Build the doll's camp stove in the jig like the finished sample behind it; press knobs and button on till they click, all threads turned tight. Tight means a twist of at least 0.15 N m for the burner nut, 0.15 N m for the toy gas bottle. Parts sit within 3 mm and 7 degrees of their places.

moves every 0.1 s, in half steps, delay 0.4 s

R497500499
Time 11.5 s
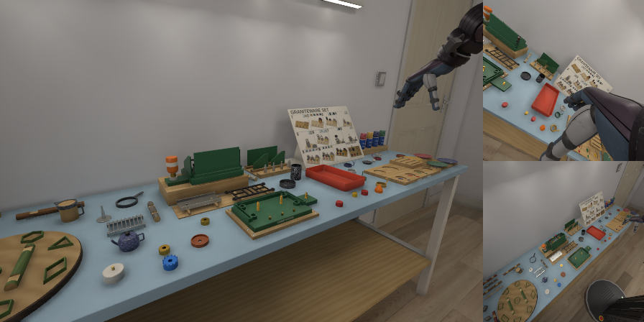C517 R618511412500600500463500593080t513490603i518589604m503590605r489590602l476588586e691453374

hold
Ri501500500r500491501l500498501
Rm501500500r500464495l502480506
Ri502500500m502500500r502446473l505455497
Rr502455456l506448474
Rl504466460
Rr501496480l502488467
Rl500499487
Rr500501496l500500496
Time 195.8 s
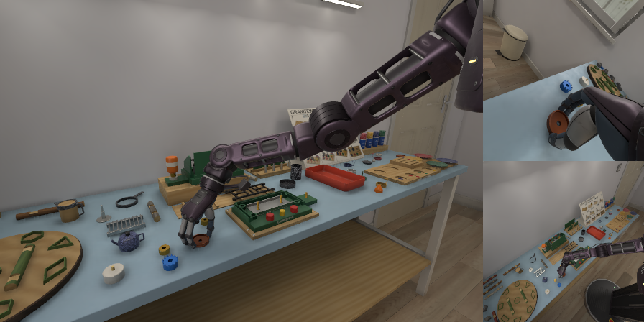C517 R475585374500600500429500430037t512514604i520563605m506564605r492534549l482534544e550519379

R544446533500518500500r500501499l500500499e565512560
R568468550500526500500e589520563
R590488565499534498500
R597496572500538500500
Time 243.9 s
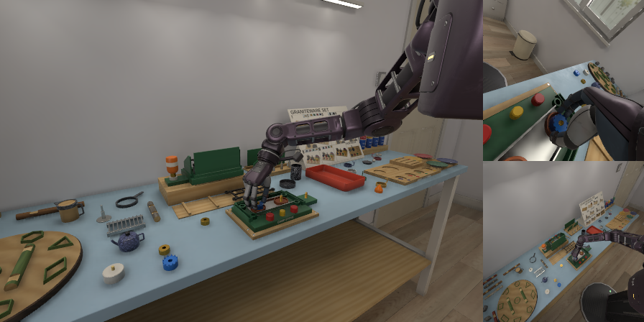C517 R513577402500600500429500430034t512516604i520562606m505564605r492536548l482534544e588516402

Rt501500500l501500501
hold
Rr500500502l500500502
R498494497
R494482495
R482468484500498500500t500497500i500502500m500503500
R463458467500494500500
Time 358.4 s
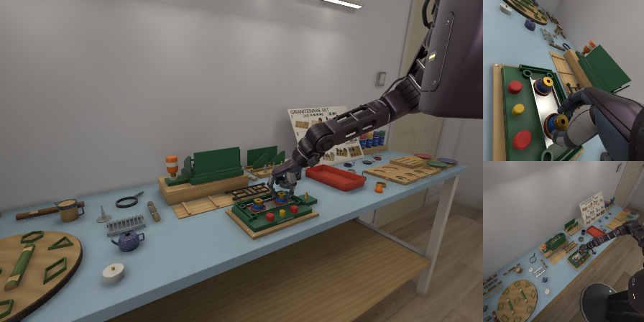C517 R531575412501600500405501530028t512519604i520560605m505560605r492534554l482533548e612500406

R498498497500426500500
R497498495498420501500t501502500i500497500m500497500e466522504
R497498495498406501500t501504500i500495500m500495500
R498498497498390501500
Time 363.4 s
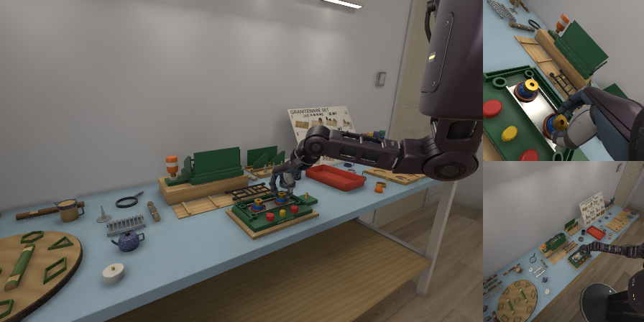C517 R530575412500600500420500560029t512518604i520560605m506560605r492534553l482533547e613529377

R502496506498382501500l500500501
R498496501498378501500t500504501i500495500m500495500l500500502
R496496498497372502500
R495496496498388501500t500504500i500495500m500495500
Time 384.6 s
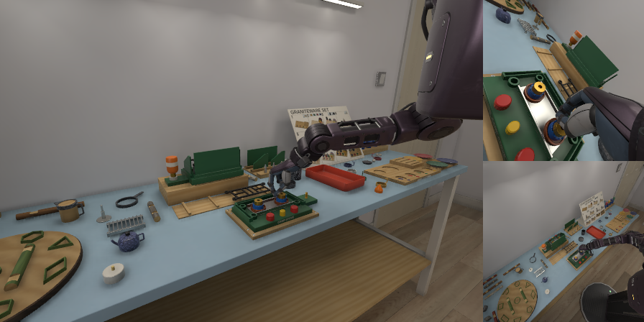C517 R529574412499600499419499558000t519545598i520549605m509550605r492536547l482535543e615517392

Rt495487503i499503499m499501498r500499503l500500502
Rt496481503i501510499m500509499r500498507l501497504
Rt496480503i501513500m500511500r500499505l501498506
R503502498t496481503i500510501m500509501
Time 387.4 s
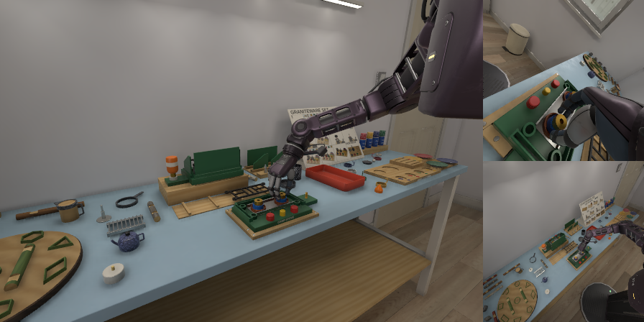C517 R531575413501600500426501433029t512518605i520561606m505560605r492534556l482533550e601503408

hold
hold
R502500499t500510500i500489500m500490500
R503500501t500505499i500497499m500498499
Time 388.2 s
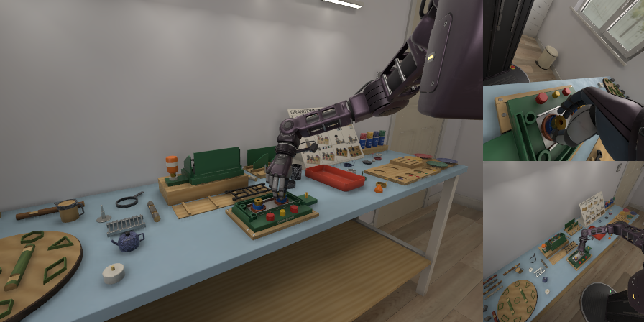C517 R531575413500600500450500413020t512523605i520555606m505556606r492534556l482533550e594504409

Rt501521491i498488496m500488495r500500498l501501498
R499498498500504500500t500520493i499490497m500490496r500500498
R499498498500524500500r500500498l500500498
R501498497500548500500r500500498l500500498
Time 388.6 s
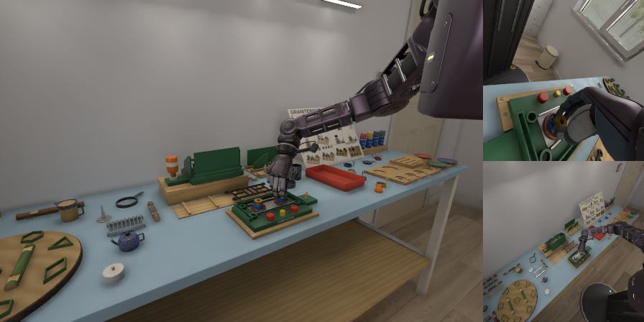C517 R531575413500600500450500413015t514526604i520554605m504555605r492534553l482533548e594504409

R501498497500564500500
R501498497500566500500t502520492m500489496r500500498l500500498
R499498498500568500500t505522492m500487495r500501498l500501498
R499498498500568500500t507524490i498490497m500485494
R498500501502568499500t509527488i498490496m499483492
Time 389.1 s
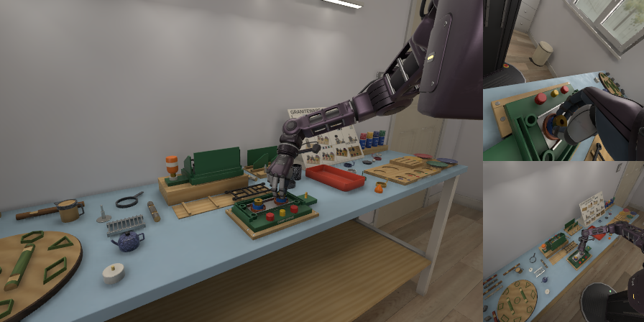C517 R531575413500600500435500424016t511526604i520553605m505556605r492534550l482534545e600503409

R498500501502566499500t511528487i498490496m498481491r499501499
R497500502503568501500t513528487
R497498502501564502500t515527488
R497498502501544502500
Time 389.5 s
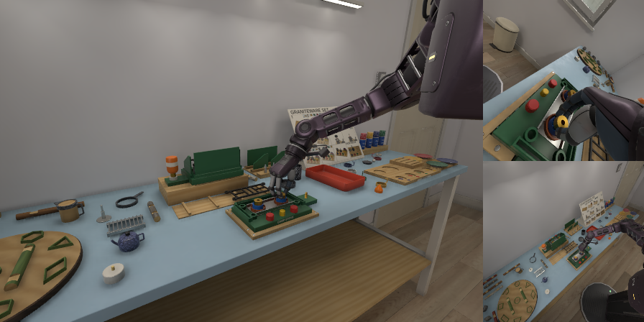C517 R531575412501600499409500459014t506527603i520550604m506557606r492534548l482535543e607498408

R497498502500522500500t518526488m502480491r500501499
R498498504t519527487
hold
hold
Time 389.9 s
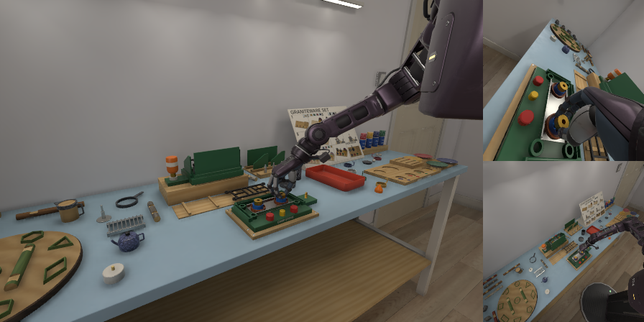C517 R531575412500600500400500498011t503529602i521548604m503557605r491535547l482535543e611497408

Rt518527486i496489495m498479490
hold
R497498502
Rt517527486
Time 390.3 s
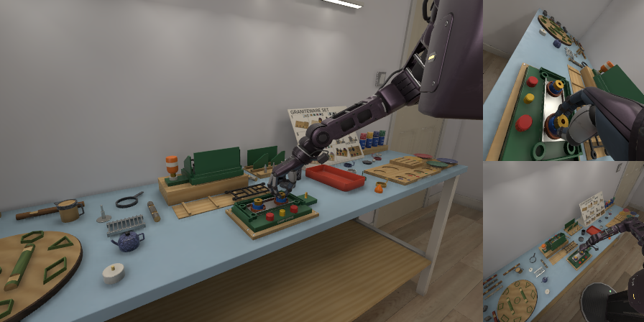C517 R531575412500600499400500503012t506528603i522550604m506557605r491536547l482535543e611497407

hold
Rt518528486i495487494m499480490
hold
hold
Rt500513495i499495498m501490496
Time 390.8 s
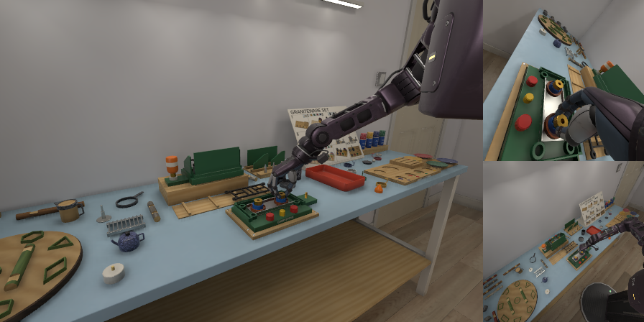C517 R531575412500600500400500503013t508528603i522550604m505557605r491536547l482535543e611497407

Rt486484506i503503501m501503501
Rt483480507i502506502m501507502
Rt484480506i502506501m501509502
Rt489473506i501508501m501508501r500500501l500500501
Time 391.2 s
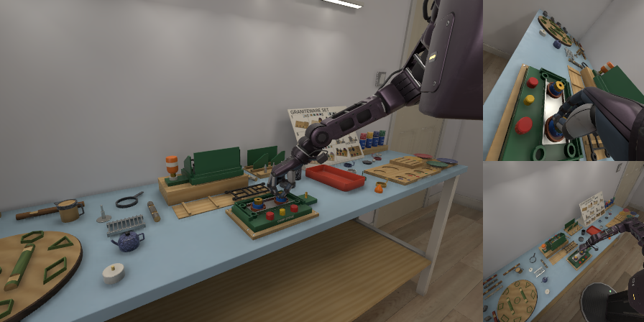C517 R530575412500600499400500503000t526545596i519547603m502552604r491536547l482535543e610498407

R508502509502500499500t486470506i500507501m502503500r500497503l501498502
Rt484466505i499506500r500498505l500498504
Rt482469503r500499503l500499503
Rt495493500i499502500r500500502l500500502
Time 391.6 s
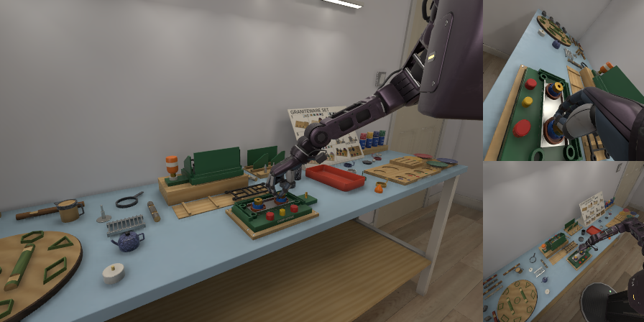C517 R530574412500600499400500504001t522541598i521552605m503558606r491536547l482535543e610498407

R497500495t503506500r500501503l500501503
R495492493t506511501
R497482495r500501503
R482470502500504500500t503506500i500496500m500496500r500499502l501499502
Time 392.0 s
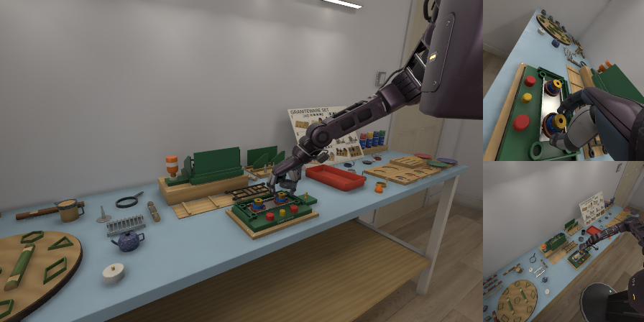C517 R531575413500600500400500504038t508509604i521560605m505561606r491534551l482533546e611497407

R458462509500508500500t501506500
R428464515500512500500t501508499i499496500m500495499l501499500
R403472520500514500500t500503500i500499500m500499500l501500500
R389482525500518500500l500501500
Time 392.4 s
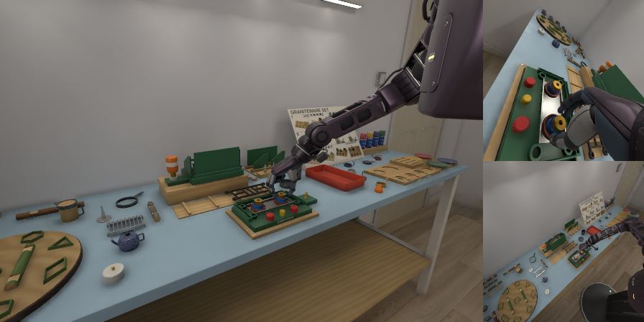C517 R531573413500600500400500504032t511516605i520561605m505561606r492535554l482534549e611497408

R383486527500520500500m500501500l500500501
R396488522502518499500
R421490515502512499500
R452492508503508501500
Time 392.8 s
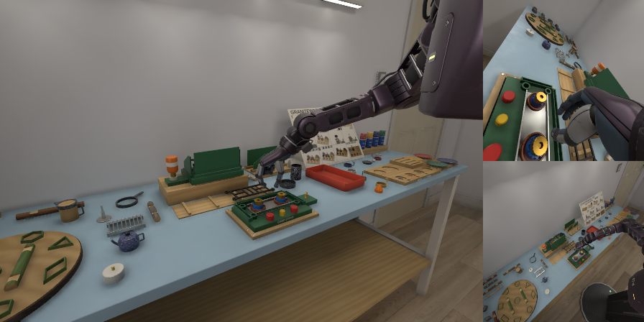C517 R519567415500600500401500510021t513523604i520557605m505556605r492533555l482533550e605501408

R478496503501504502500
hold
hold
Rl500500499
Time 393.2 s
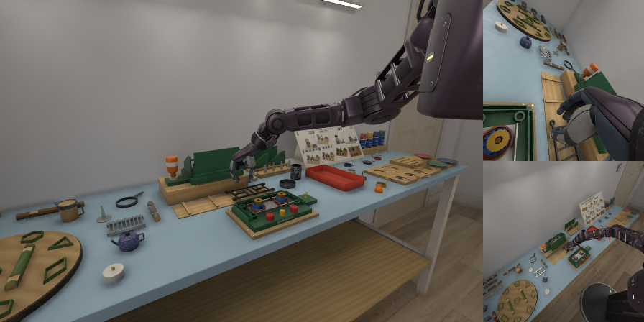C517 R500565420501600499402501521022t512522605i520557605m505557605r492533555l482533551e588510407

hold
hold
R502500496
hold
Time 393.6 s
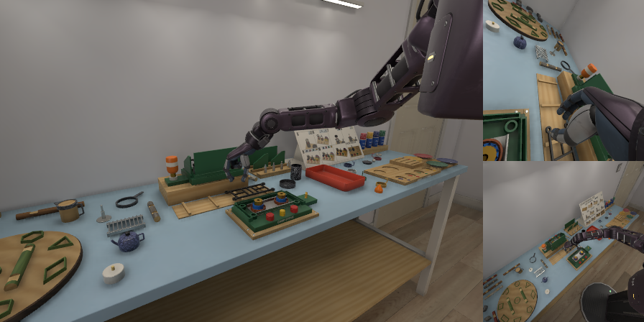C517 R497565421500600500403500523023t512522605i520557605m505557605r492533555l482533550e585511406

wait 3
B499495500
B498485500
B496473500
B494463500
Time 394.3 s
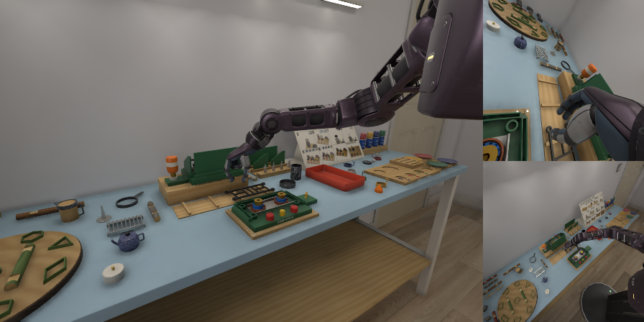C517 R497565420500600500403500523023t512522605i520557605m505557605r492533555l482533550e585511406

B493454500
B492448500
B491444500
B490442500
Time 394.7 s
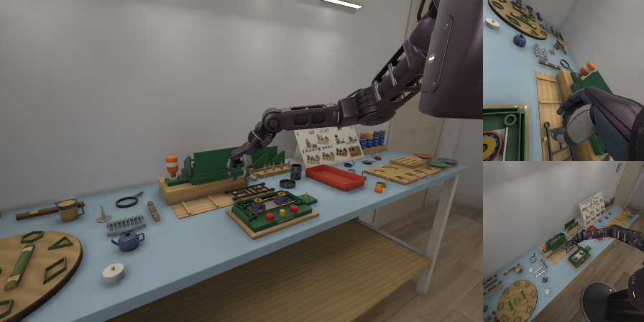C517 R500565424500600500403500523023t512522605i520557605m505557605r492533555l482533550e589511410

B491440500
R501498497 B491442500
B492447500
B492453500
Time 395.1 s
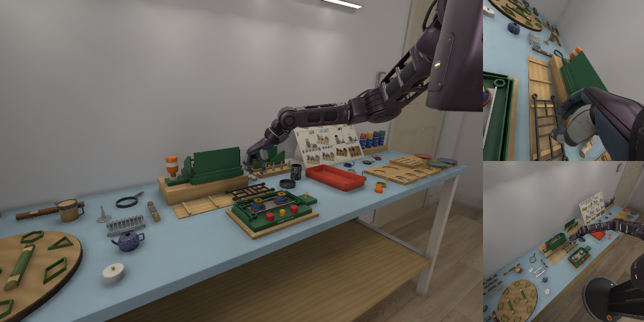C517 R515565440500600500403500523023t512522605i520557605m505557605r492533555l482533550e603511426

B494462500
B496472500
B498482500
hold
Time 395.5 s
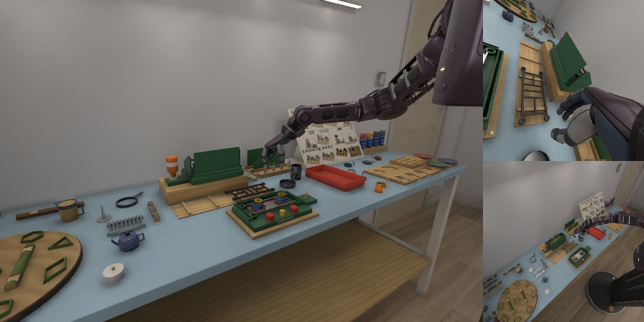C517 R531565458500600500403500523023t512522605i520557605m505557605r492533555l482533550e619511443

hold
hold
hold
hold
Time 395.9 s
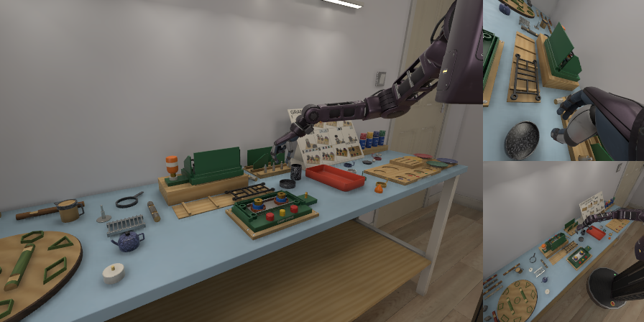C517 R540565467500600500403500523023t512522605i520557605m505557605r492533555l482533550e627511453

hold
hold
hold
R497498499
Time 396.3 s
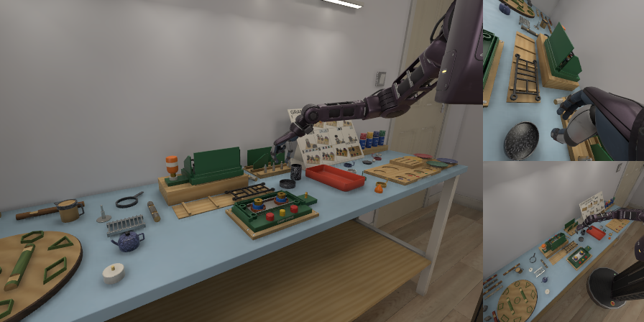C517 R539565467500600500403500523023t512522605i520557605m505557605r492533555l482533550e627511453

R489498515
R476498533500502500500
R457498561500504500500
R444496577502506499500
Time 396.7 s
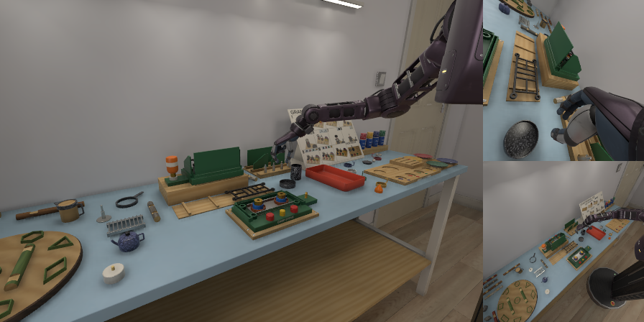C517 R539565467500600500403500523023t512522605i520557605m505557605r492533555l482533550e627511453

R445496576502506499500
R459496557
R479496529
R492496510501502502500
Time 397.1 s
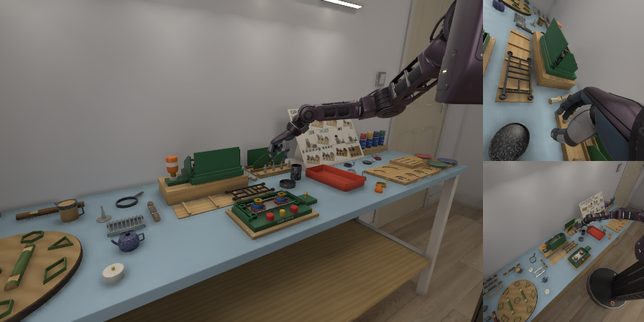C517 R536565473500600499403500524023t512522605i520557605m505557605r492533555l482533550e622511453

hold
hold
hold
hold
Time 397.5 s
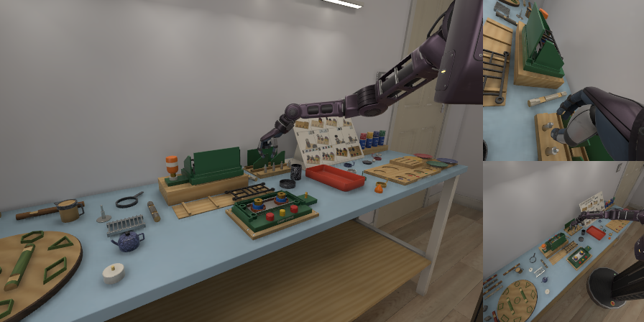C517 R527564485501600499403501526023t512522605i520557605m505557605r492533555l482533550e609509453

hold
R499502503
R499506506
R498512508
R497518507
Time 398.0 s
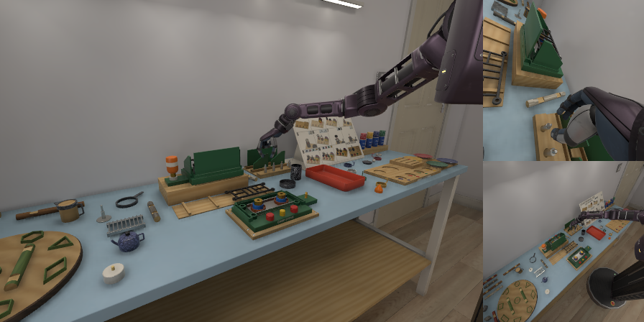C517 R527564485500600500404500527023t512522605i520557605m505557605r492533555l482533550e609509453

R499520503
R500516500
R502510499
hold
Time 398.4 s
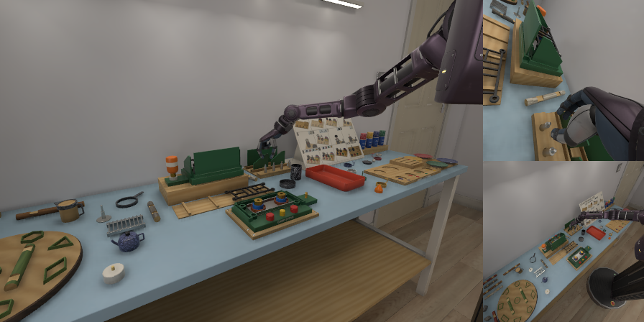C517 R527566486500600500404500527023t512522605i520557605m505557605r492533555l482533550e608509452

hold
hold
hold
hold
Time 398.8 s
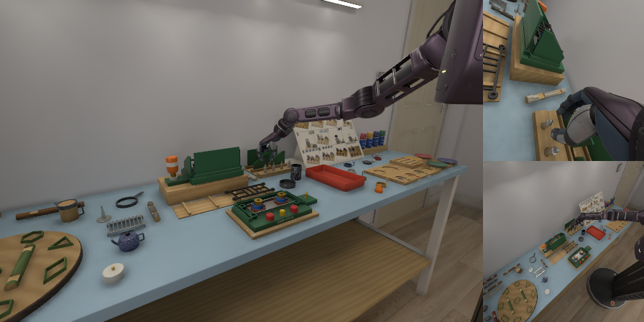C517 R527569487500600500404500527023t512522605i520557605m505557605r492533555l482533550e606510451

hold
R498502494
R496508491
R494518487
R495526489
R497530492
R499530496
R501524497
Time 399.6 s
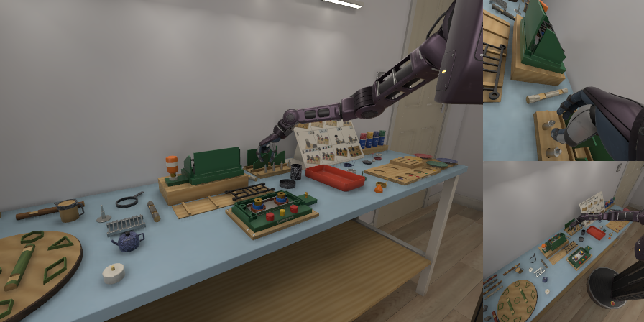C517 R526570486500600500404500527023t512522605i520557605m505557605r492533555l482533550e606511451

R502518499
hold
hold
hold
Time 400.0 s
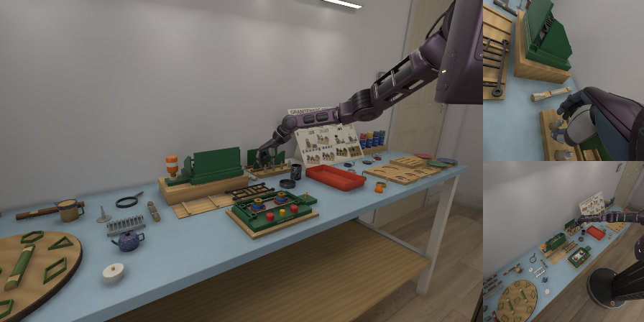C517 R526576485500600500404500527023t512522605i520557605m505557605r492533555l482533550e604513449

Rt500505500i500495500m500495500
hold
Rt500505500i500495500m500495500
Rt500505500i500495500m500495500
Rt500505500i500495500m500495500
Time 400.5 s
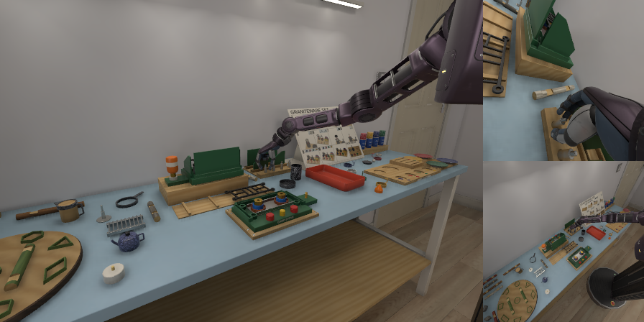C517 R526578485500600500404500527022t512522605i520557605m505557605r492533555l482533550e603513448

Rt500505500i500495500m500495500
Ri499495500
Rt500500499i499494500m500500499
R499500498t500503499i500496500m500498499
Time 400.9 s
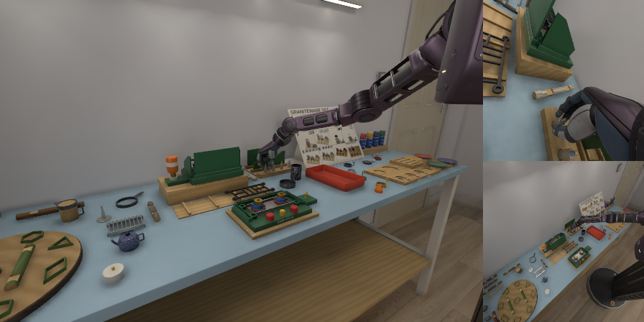C517 R526578485500600500404500527010t513528605i520551605m505551605r492533555l482533550e603513448

Rt501508497i499498498m500496498
Rt501510497r500500498l501500498
R501498497
Rt501508498r500500497
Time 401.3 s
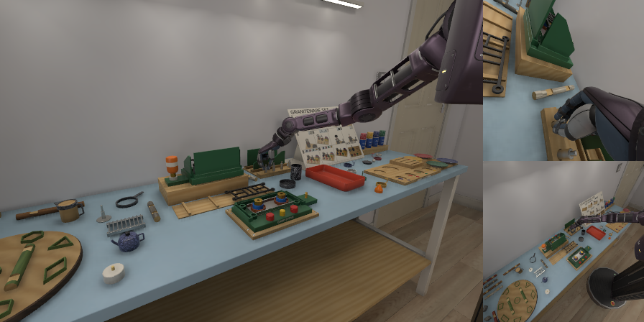C517 R526578485500600500404500527006t513528605i520546606m505549606r492533555l482533550e603513448

Ri500497499m500495498l500500498
Rt500507498r500500498l500500498
hold
hold
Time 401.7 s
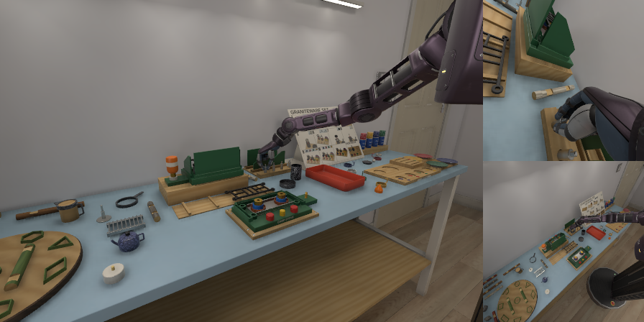C517 R526578485500600500404500527004t513531604i520547605m505549605r492533554l483533548e602513448

R501492497r500501499l500501499
R501480497
R500458493
R497440485
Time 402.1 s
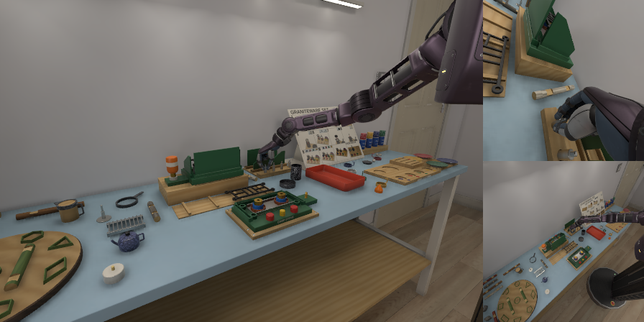C517 R526578485500600500404500527004t513531604i520546605m506549605r492533551l482533546e602513448

R491428465m499495498r500501499l500501499
R482432442
R473450414t500508498m499494498r500501499
R468474396t500509497i499497499r500501499
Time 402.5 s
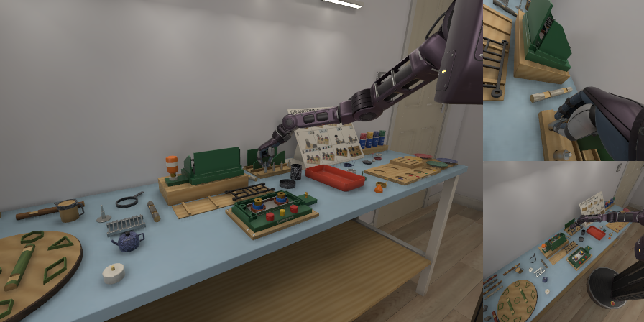C517 R526573485500600500404500527004t513531604i520546605m506549606r492534551l482534545e604513449

R464490384t500510497i499496499r500501498l500500499
R463496382m500494497
R463500382t500509497m500493497l500500499e475524474
R463498382500498500500r499501499
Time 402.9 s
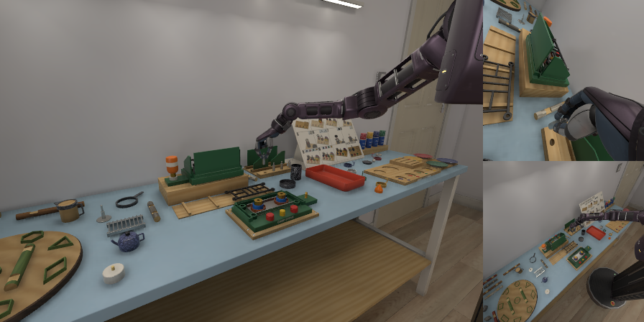C517 R522562474500600500404500527004t513531605i520546605m505549606r492535550l482535545e609511451

R463500382
R463500382
R463500382t500508498i499498499m500494497
R463500382t500507498
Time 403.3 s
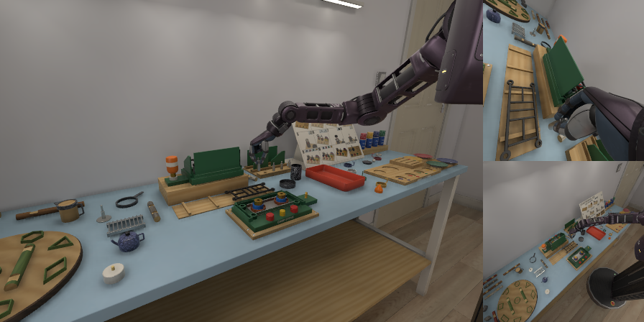C517 R515562452500600500404500527003t513531604i520546605m505549606r492536548l482535544e606516447

R464504384r500499501
R464512384t500507498m500495498l501500501
R470522395
R473530407e463516445
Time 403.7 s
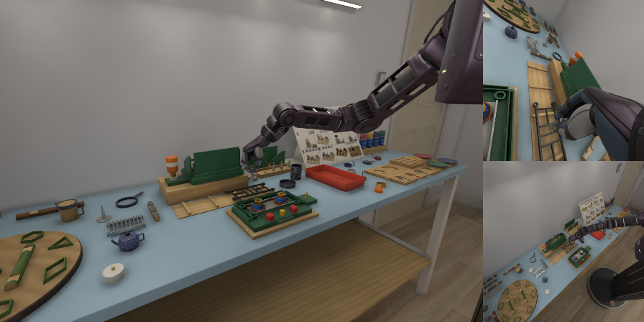C517 R509562431500600500404500526003t513531605i520546605m505549606r491536547l481535543e598521439

R482530437
R488522465
R498514487
hold
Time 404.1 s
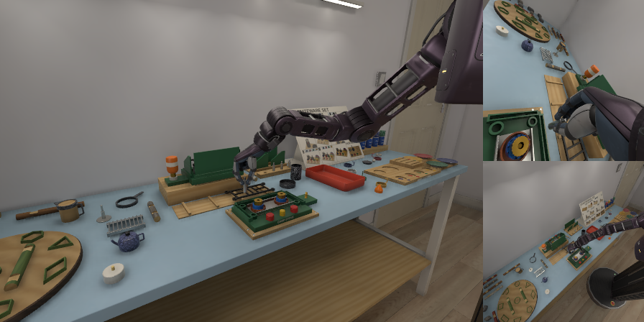C517 R502566408500600500404500526004t513531605i520546605m505549606r491536549l482535544e588526425

R501500497
R499498498
hold
hold
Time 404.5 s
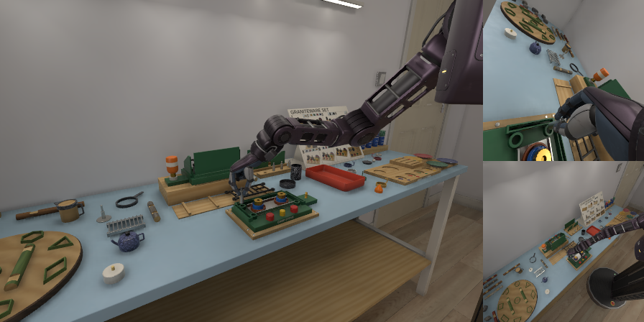C517 R501569404500600500404500526004t513531605i520546605m505549606r491536549l482535544e586527422

hold
R501500502501500502500
R501500502501500504500
R502500503500500507500
R502500503500500507500
Ri500499500
hold
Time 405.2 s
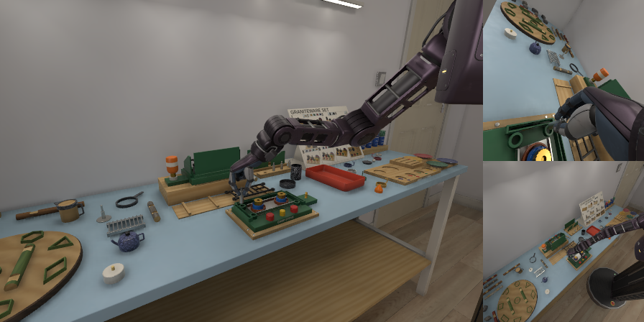C517 R500569404499600500404499526004t513531605i520546605m505549606r491536549l482535544e587527423

R501500497
hold
hold
hold
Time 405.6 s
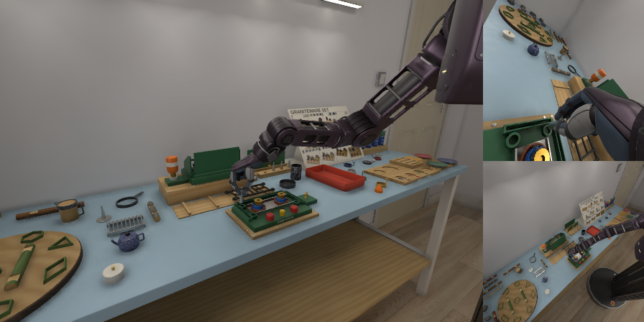C517 R501569405496600500404496526004t513531605i520546605m505549606r491536549l482535544e588528423

Ri499498499m499494497
hold
hold
R502502499t500508497
R502506499
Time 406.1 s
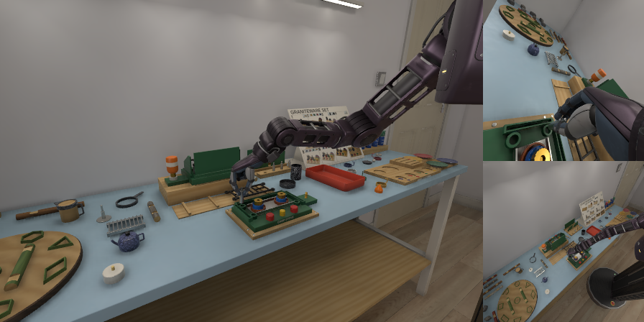C517 R501569405496600500404496526004t513531605i521546605m505549606r491536549l482535544e588528423

R503512501
R503516501
R502516499
R502514499
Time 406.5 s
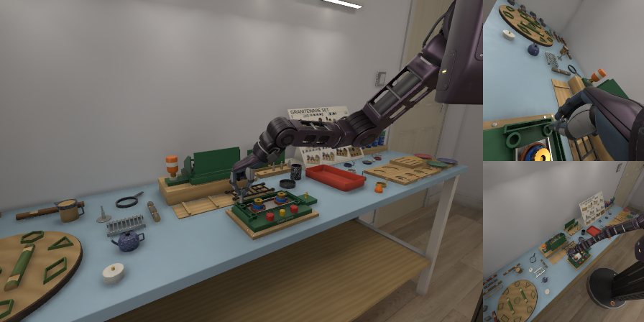C517 R501569405496600500404496526004t513531605i520546605m504549605r491536549l482535544e588528423

hold
hold
hold
R501502497
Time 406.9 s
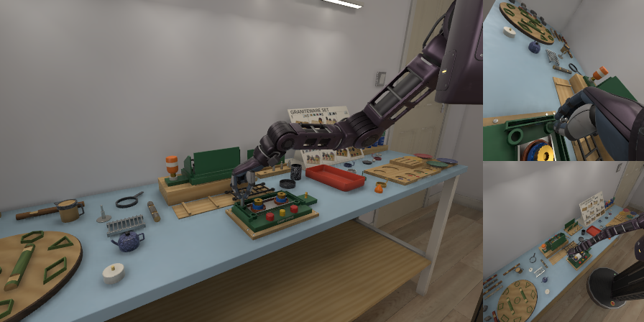C517 R501572405496600500404496526003t513531604i520546605m504549606r491536549l482535544e589529423

R501504497t499507498
R501506497
R499506498t499505499m500495498
Rt500502500i500499500m500498500
Rt500499500i500501500m500501500
